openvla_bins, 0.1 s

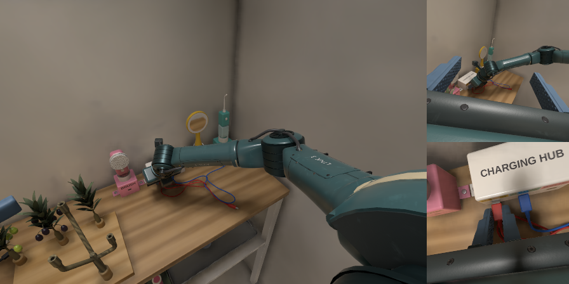R -187 133 737, -28 43 86, 85 -31 43, 15. L -279 53 252, 53 -45 72, 84 36 -40, 110. Base. Head -32 37. Camera 586, 0 -80 -60

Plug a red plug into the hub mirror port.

127 127 129 128 128 128 0 128 128 128 128 128 128 255 128 128 128 128 128
